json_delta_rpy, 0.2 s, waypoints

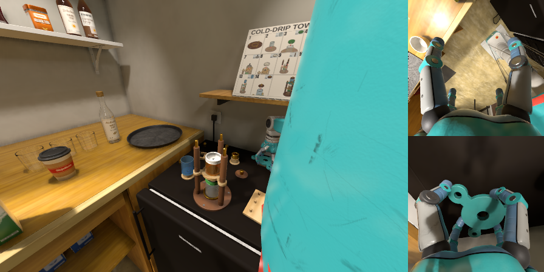R 159 -746 22, 0 1 -100, 52 -86 -1, 107, tips 0 -60 124, 40 0 123, 0 61 124, -40 0 123. L 477 103 428, 0 0 -100, 0 -100 0, 126, tips 0 73 123, 73 0 123, 0 -73 123, -73 0 123. Base. Head -58 25. Camera 125 -78 444, 48 -77 -42, -85 -53 0

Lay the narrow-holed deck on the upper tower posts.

{"right": {"position": {"x": 0.1, "y": 9.1, "z": 13.2}, "grip": 0.73, "thumb": {"thumb_x": 0.0, "thumb_y": 12.0, "thumb_z": 1.2}, "index": {"index_x": -16.7, "index_y": 0.0, "index_z": -3.9}, "middle": {"middle_x": 0.0, "middle_y": -21.9, "middle_z": 1.0}, "ring": {"ring_x": 16.3, "ring_y": 0.0, "ring_z": -3.7}}, "left": {"position": {"x": -0.2, "y": 0.1, "z": 0.1}}, "base": {"forward": 0.1, "left": -0.1, "turn_left": 0.0}}
